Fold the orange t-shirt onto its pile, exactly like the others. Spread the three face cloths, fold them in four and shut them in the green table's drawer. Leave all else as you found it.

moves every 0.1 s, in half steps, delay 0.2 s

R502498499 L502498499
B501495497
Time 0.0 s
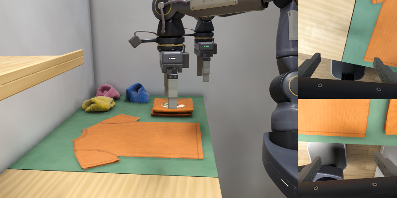C515 R545554531500600500498500600110e622481542 L511552446500600500498500600110e579486408

B502483491
B504468482
B506455475
B507446471
B507444470
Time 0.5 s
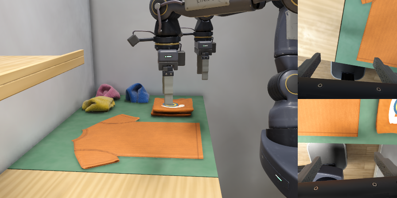C515 R547554543500600500502500600110e623481549 L509552459500600500501500600110e577486416

B507449471
B506459476
B503474485
B501489494
hold
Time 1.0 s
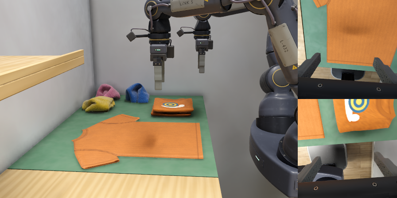C515 R552554578500600500512500599110e628481576 L506552498500600499511501599110e569486449

hold
hold
hold
hold
hold
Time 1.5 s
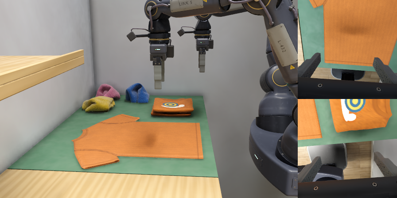C515 R552554579500600500512500599110e629481579 L506552499500600500512500599110e568486452

R498504479500500500496 L494504491501500502496
R494510459500500500490 L485510484501500502490
R491512445 L478514479501500502500
R490514439500500500487 L475516476500500504483
R489514435 L474516472500500504500
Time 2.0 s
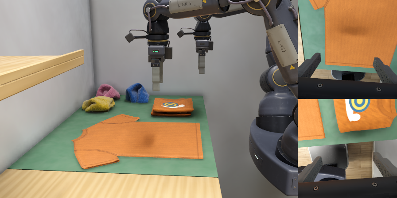C515 R551555574500600500512500599100e628481579 L504554497499600500512500599105e568486452

R489514429500500500491 L473514470502500504492
R488516423 L468516470502500506500
R486516417500500500492 L468518468500500506491
R485518415 L467520466500500506500
R484518412499500503491 L464520465500500506491
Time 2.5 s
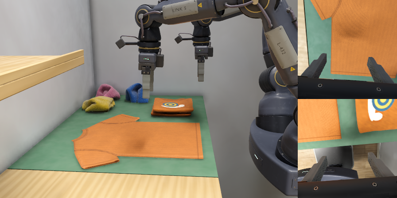C515 R547560555501600500512500599078e620481580 L496559490495600501512500599078e565488450

R483520410 L463520463500500506500
R485520409498500501492 L462520464500500506492
R484524407 L462524464500500506500
R484524407500498500492 L462526466500500506492
R483524410 L463524467
